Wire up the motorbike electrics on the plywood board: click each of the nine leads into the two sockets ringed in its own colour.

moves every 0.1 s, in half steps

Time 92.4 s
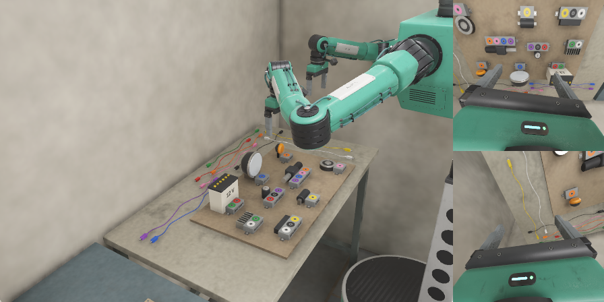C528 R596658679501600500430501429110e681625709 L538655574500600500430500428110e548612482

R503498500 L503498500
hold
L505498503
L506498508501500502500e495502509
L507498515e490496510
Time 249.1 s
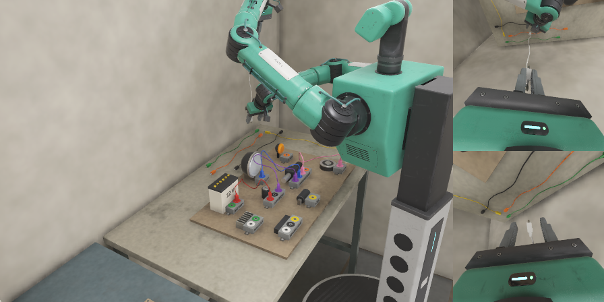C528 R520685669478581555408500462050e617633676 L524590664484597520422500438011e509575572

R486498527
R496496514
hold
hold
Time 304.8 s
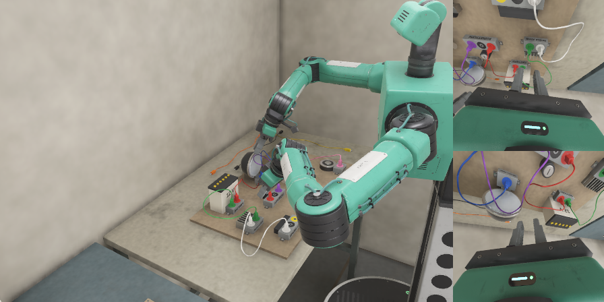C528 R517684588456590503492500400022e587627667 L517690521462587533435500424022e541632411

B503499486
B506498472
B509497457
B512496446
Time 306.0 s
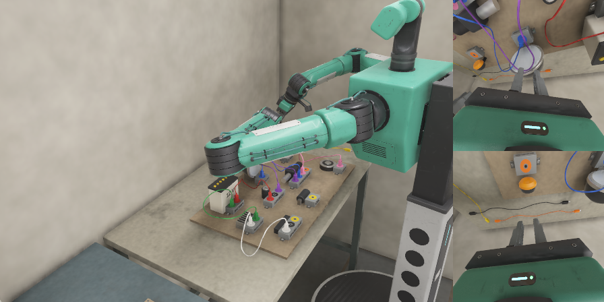C528 R549684655462590523448500415022e644627693 L518690596481587546407500462022e490632485

B505499479
hold
L500498497
hold
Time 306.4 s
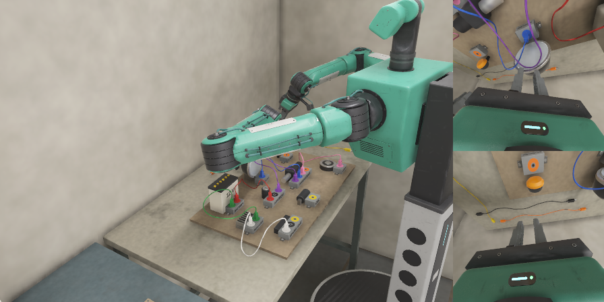C528 R551684658463590524446500416022e649627694 L519690599482587547407500464022e487632491

hold
hold
L494496512493500498500
L486494521483502495500
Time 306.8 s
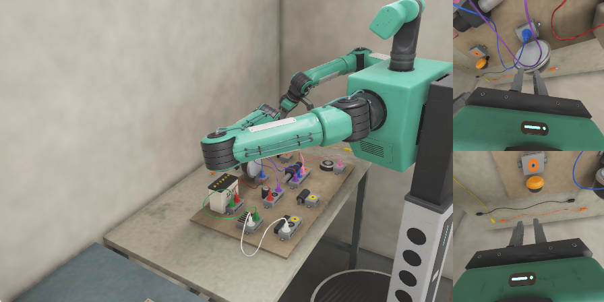C528 R551684658463590524446500416022e649627694 L518689601483588544406500465022e487632493

L476490534475502492500
L472488542470502488500
L469486548467504488500
L469486548464504487500
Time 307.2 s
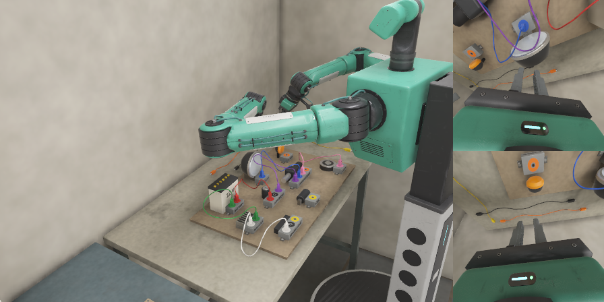C528 R551684658463590524446500416022e649627694 L512688609491596526406500467022e485629508

L469488548464504487500
L469490545466506489500
L467492542467510491500e507482599
L467494539467512491500
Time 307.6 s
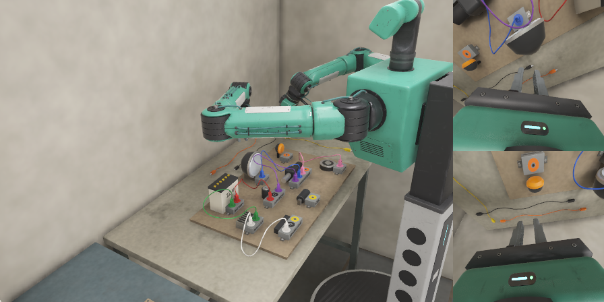C528 R551684658463590524446500416022e649627694 L504686620501600497404500473022e485626528

L469496535468516492500
L471502531468518492500
L471506528469520494500
L472508525472522497528
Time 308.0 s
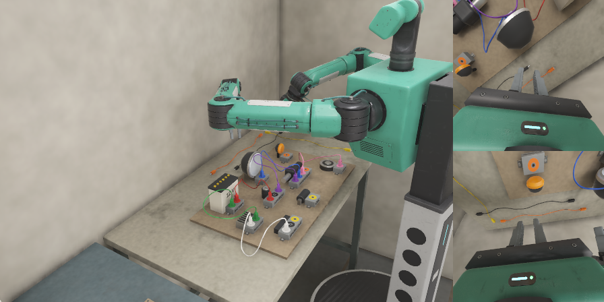C528 R551684658463590524446500416022e649627694 L498687627504596473401501486022e490625547

L473510521472524500500
L474512518473526501500
L474516513474528500500e537488578
L475516510477528500500e537488568
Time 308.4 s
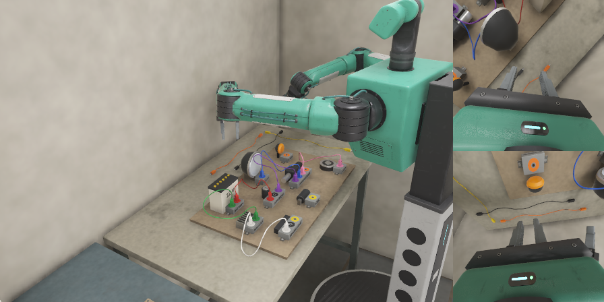C528 R551684658463590524446500416022e649627694 L492690631498589454400501506050e497624563

L475514510480528503500e537498565
L476520509478530505500
L475522507479532506500
L477524506479532506500
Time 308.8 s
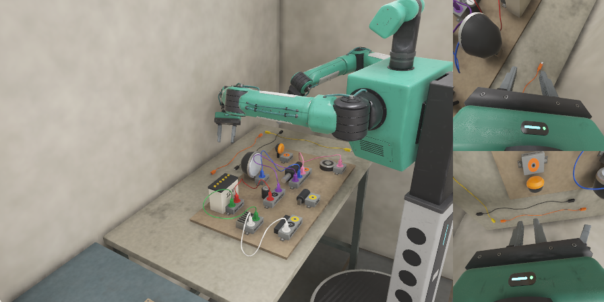C528 R551684658463590524446500416022e649627694 L486695634483580443404500528050e504625574

L475526504479530509500
L474534503479530509500
L473544501482532509500
L472554500482530509500
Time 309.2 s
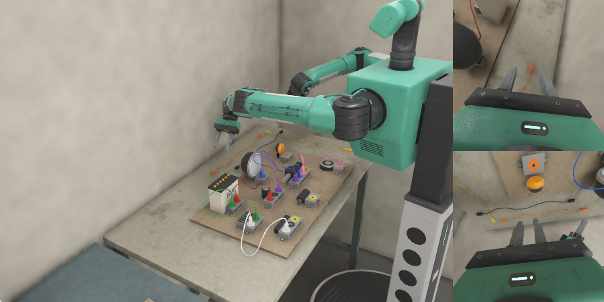C528 R551684658463590524446500416022e649627694 L480703635465569437413500549050e511630582

L474566493486522508500
L480568488492514506500
L487554487497508502500
L496536488
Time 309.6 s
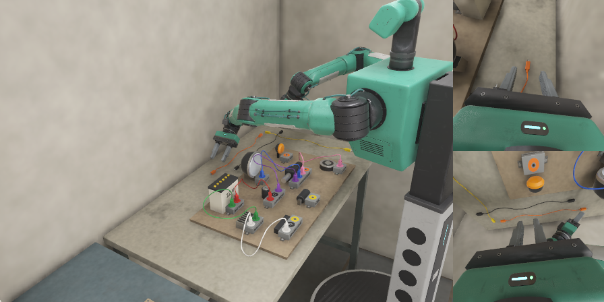C528 R551684658463590524446500416022e649627694 L476716633457564437418501557050e515640585

L498516491
L501504494
hold
hold
hold
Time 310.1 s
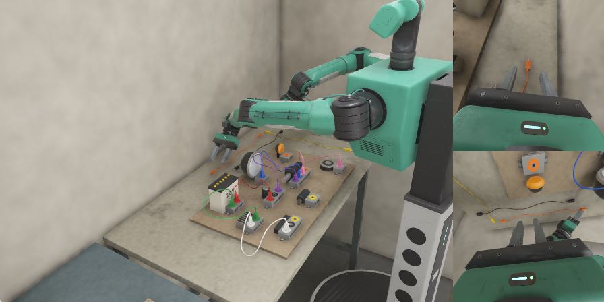C528 R551684658463590524446500416022e649627694 L476718632456564437418500557050e516642584

L496502488501500502470e500500503
L488508479
L483516470
L483522465
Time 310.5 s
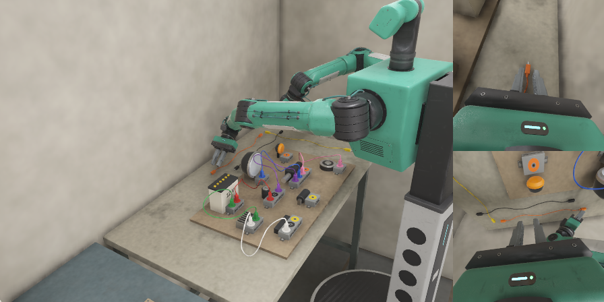C528 R551684658463590524446500416022e649627694 L473721628456564437418500557020e513641582

L482528468
L487528477
L494524487
L501518494
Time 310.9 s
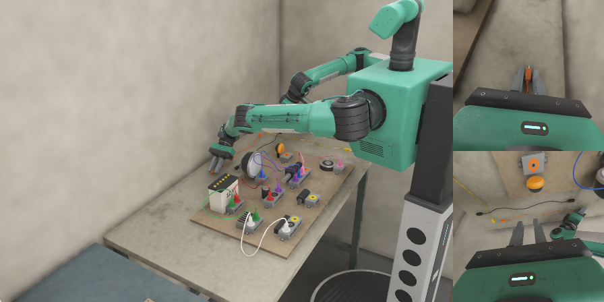C528 R551684658463590524446500416022e649627694 L470726624456564437418500557020e512645579

hold
L503508498502500499500
hold
hold
L503504498
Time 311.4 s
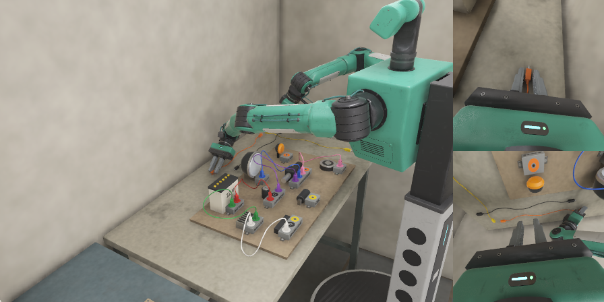C528 R551684658463590524446500416022e649627694 L470726624456564437418500557020e512645580

L503500498502500499480
L502498499
hold
hold
hold
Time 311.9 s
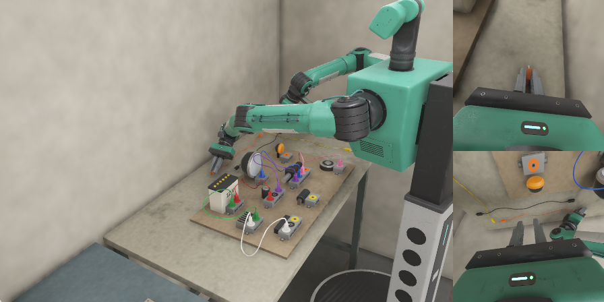C528 R551684658463590524446500416022e649627694 L470726625456564437418500557011e512645579

hold
L508476504
L513450513503498498500
L522428528509494495500e497456512
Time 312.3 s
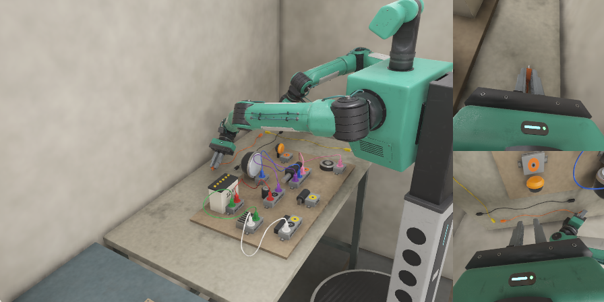C528 R551684658463590524446500416022e649627694 L472720627458566438417500556011e510642579

L534420539512490493500
L542414549515486490500
L545416553521482488500
L547416559524480488500
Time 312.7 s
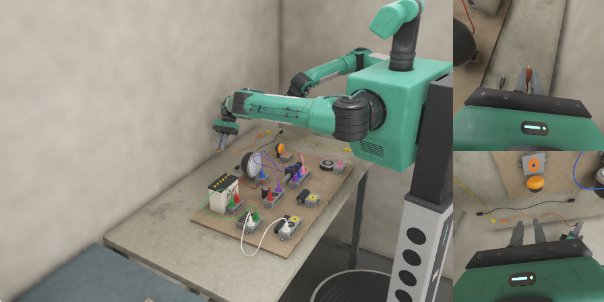C528 R551684658463590524446500416022e649627694 L481702638470577443411499546011e510631581

L549418561526480487500
L550420560526480487500e517462522
L551420564530480489500
L552420566531480491500
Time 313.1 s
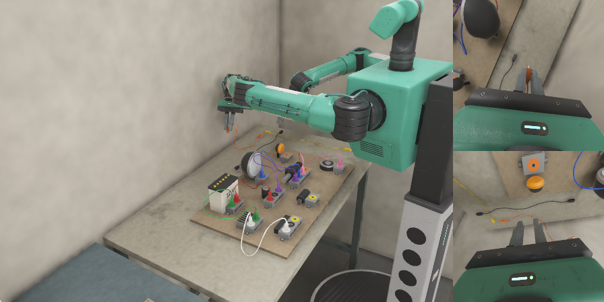C528 R551684658463590524446500416022e649627694 L490687650483588455406500534011e512622583

L551420564529480492500
L550422562529480492500
L553422563531478493500
L551420564531478493500e522466518
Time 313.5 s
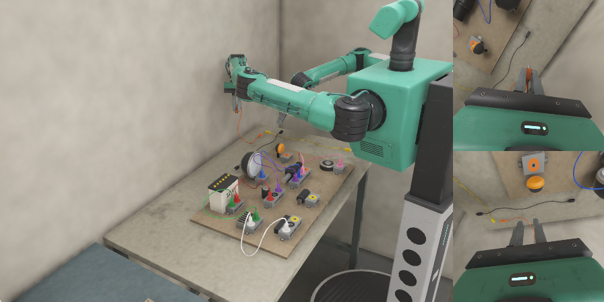C528 R551684658463590524446500416022e649627694 L503668666495597476401500517011e515615586

L551420564532480495500e522460518
L551418564532480498500
L553418560530480499500
L554414554530480499500
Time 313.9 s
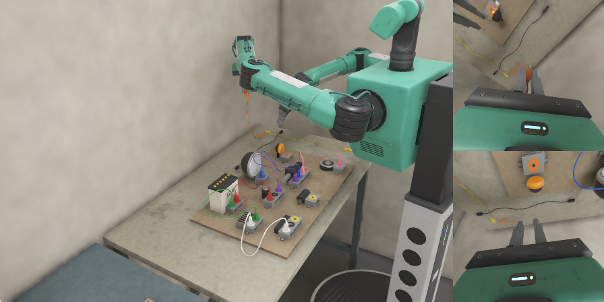C528 R551684658463590524446500416022e649627694 L514651680500600498400500502011e519606588

L553412544528480500500
L556408532526480500500e513456500
L557406521521482501500e515452496
R508498501502506503500 L557402508520482502500e511450491
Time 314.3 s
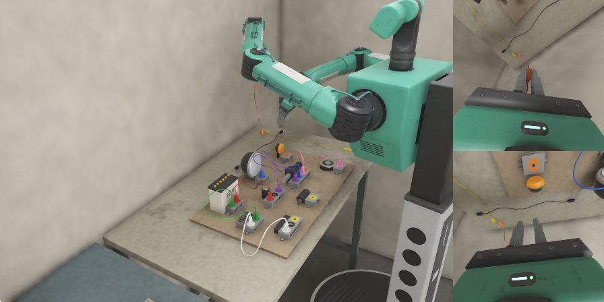C528 R551684658463590524445500416022e649627694 L526631687498599516401500488011e521597587

R516500508504510505500 L557404495517484502500
R524500514505516509500 L556406483512486503500
R529502520506520511500 L554406475508486501500
R535502521509522511500 L552406466506488501500
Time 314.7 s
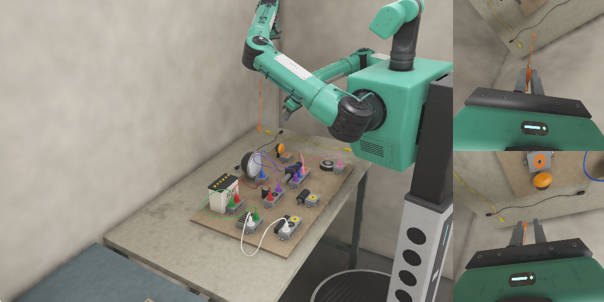C528 R556685662461586533435499424022e653628695 L538611683494597524403500477011e522586583

R537502524512526511500 L550410460506488501500e513448482
R537502524512526511500 L545420457503490500500e513450482
R537502524510526510500 L537430460500492500500
R537502524510526510500 L528448470500496500500
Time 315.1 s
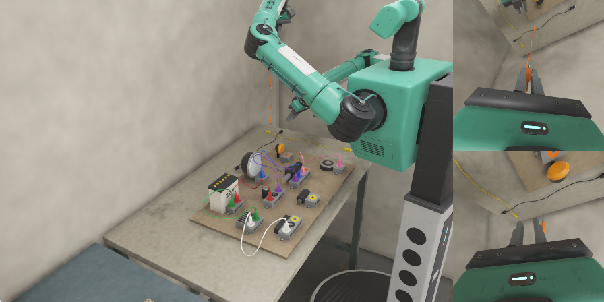C528 R564685667461580545423500436022e659630696 L546596676492596525404500470011e524575579

R537502524513526510500 L518468481500498500500
R537502524515526509500 L508484488500498500500
R537502524513526507500
R537502524513526507500
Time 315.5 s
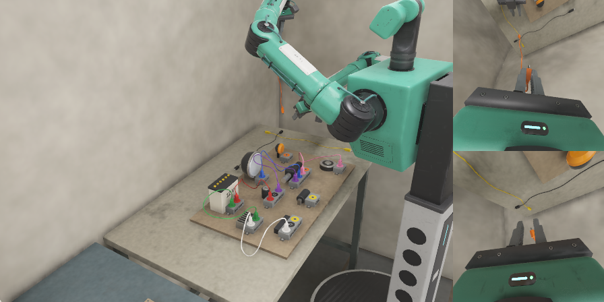C528 R573686673468572562411500454022e661633696 L548592674492596525405500469011e525573578

R536502523513524507500
R531502516512520506500e500502500
R526500513510516503500e494492499
R517498509507512502500e492484499
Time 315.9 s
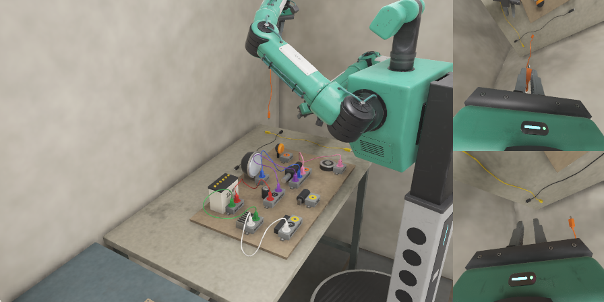C528 R579687677475566571406500466022e662633697 L548592674492596525405500469011e525573578

R511500507504508502500e494486499
R506500501503504500500e494492499
hold
R500498497
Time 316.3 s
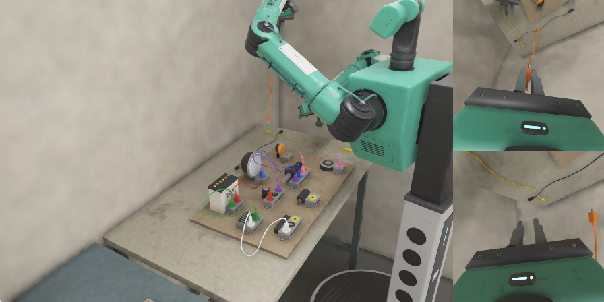C528 R580687678476564573405500469022e661631697 L548592674492596525405500469011e525573578

hold
hold
hold
R499498496 L501498494
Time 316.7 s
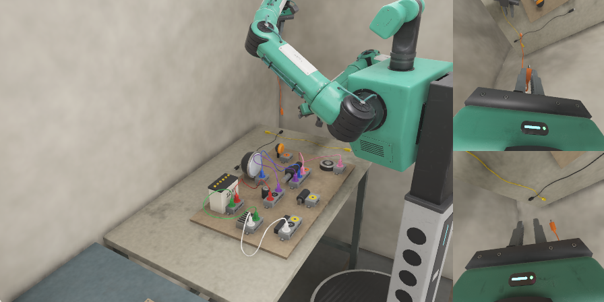C528 R580687678476564573405500469022e661631697 L548592674492596525405500469011e525573578

L499498493
R499498496
hold
hold
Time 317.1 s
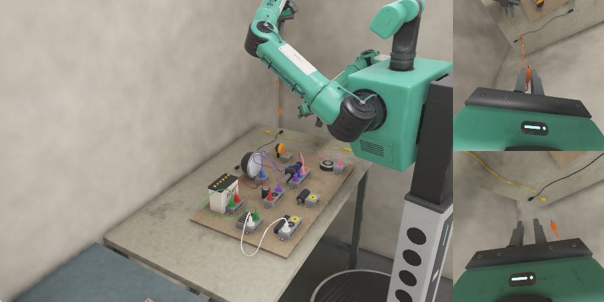C528 R580687677476564573405500469022e661631697 L548592673492596525405500469011e525573577

hold
hold
hold
hold
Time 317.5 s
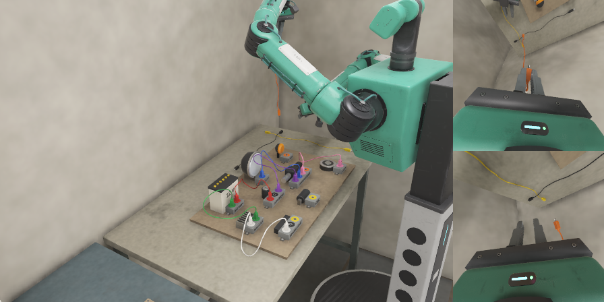C528 R580687677476564573405500469022e661631697 L548592673492596525405500469011e525573577

hold
hold
hold
hold
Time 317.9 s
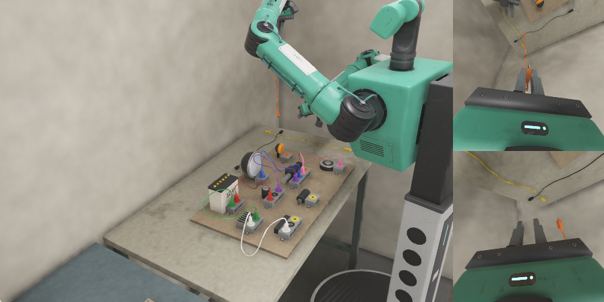C528 R580687677476564573405500469022e661631697 L548592673492596525405500469011e525573578

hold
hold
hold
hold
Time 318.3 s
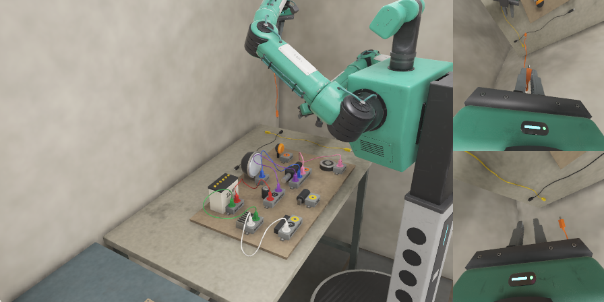C528 R580687677476564573405500469022e661631697 L548592673492596525405500469011e525573578

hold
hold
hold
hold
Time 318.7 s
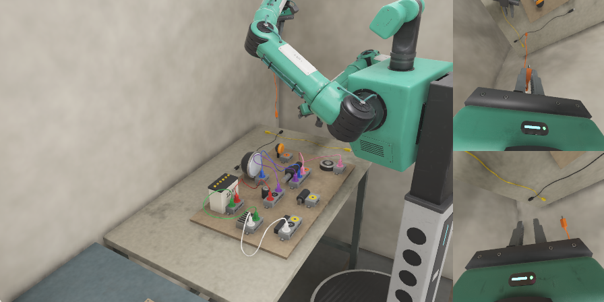C528 R580687677476564573405500469022e661631697 L548592673492596525405500469011e525573578

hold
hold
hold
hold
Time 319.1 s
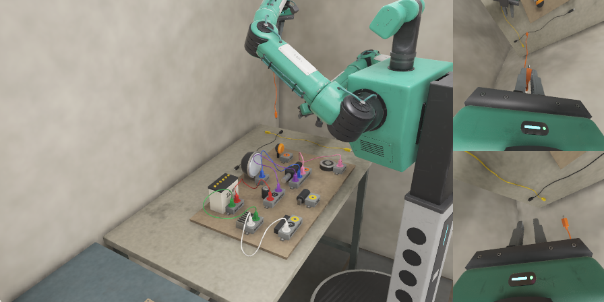C528 R580687677476564573405500469022e661631697 L548592673492596525405500469011e525573578

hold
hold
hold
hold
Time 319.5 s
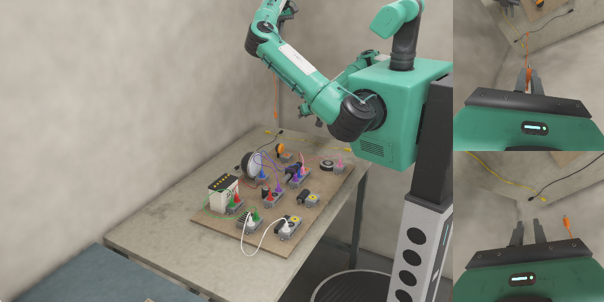C528 R580687677476564573405500469022e661631697 L548592673492596525405500469011e525573578

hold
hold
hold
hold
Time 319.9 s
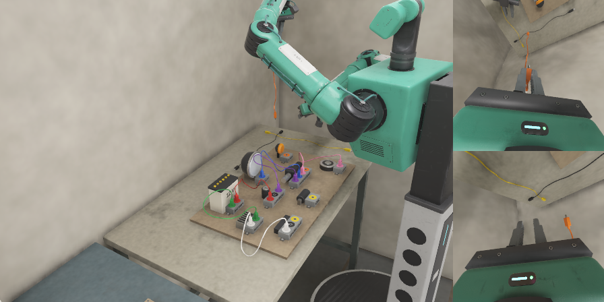C528 R580687677476564573405500469022e661631697 L548592673492596525405500469011e525573578

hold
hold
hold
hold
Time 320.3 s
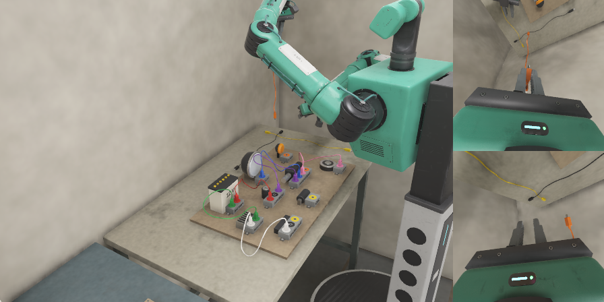C528 R580687677476564573405500469022e661631697 L548592673492596525405500469011e525573578

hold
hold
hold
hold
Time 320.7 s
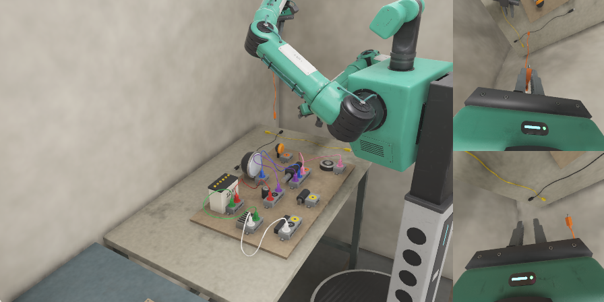C528 R580687677476564573405500469022e661631697 L548592673492596525405500469011e525573578

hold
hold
R482498494496506498520e473490496
R463500489493510498500e447472491
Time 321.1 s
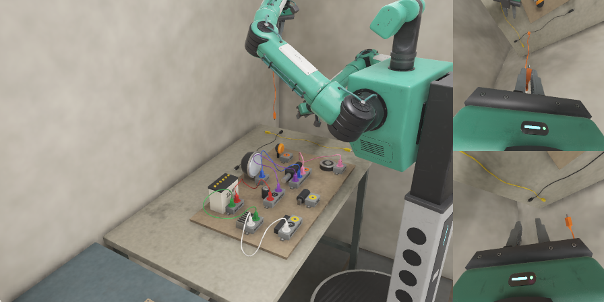C528 R578687677478566572404500472040e659630696 L549592673492596525405500469011e525573577

R443500484489514496500e421458481
R431498481486518496500e417470477
R424496479482522497500e422496473
R423498480482522497500e424510469
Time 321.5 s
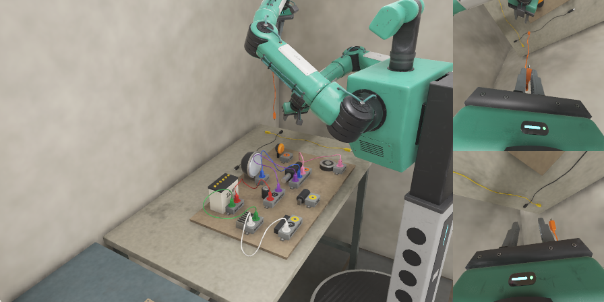C528 R563687674490574567401500486042e642625692 L548592673492596525405500469011e525573578

R420502487482522497500
R425500499483520498500
R448498521487514500500
R471498541494508502500
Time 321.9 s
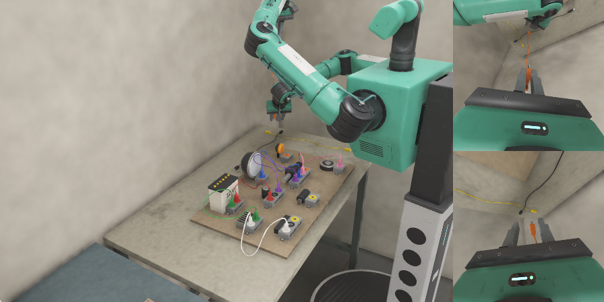C528 R549688677500581559400501499042e630627686 L548592673492596525405500469011e525573578

R490498542498502501500
R498498530
R501498514
hold
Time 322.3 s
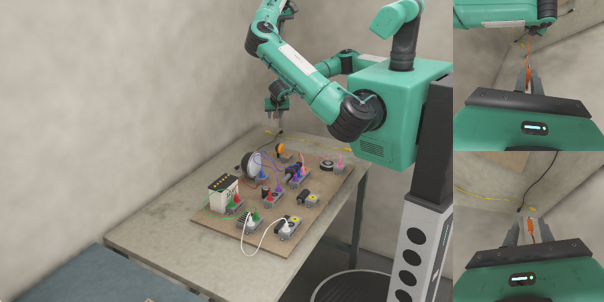C528 R548688683500581559400500499042e632626687 L548592673492596525405500469011e525573577

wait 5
R502498499
hold
hold
hold
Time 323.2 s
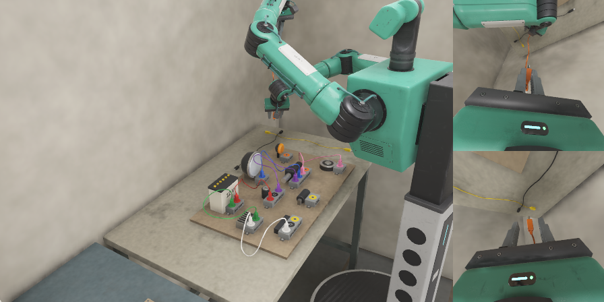C528 R548688683499581559400500499042e632626687 L548592673492596525405500469011e525573577

R499498508500500500494
R498498517500500500482
R500498513
hold
